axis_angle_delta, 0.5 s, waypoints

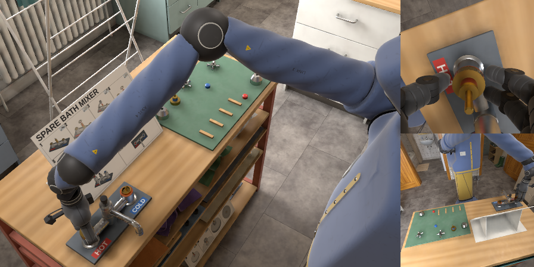R 776 318 78, -1 0 -100, 89 -46 0, 45, tips 0 -34 177, 15 33 178, -15 33 178. Base. Camera 175 694 1192, 33 -58 -74, -88 -48 -1

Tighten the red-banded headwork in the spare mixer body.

position: 0.1 0.0 0.0; rotation: 0.08 0.07 -0.99 0.2; gripper: 3.3; thumb: 0.0 0.6 0.0; index: 0.0 -0.6 0.0; middle: 0.0 -0.6 0.0
base: 0.0 0.0 0.0
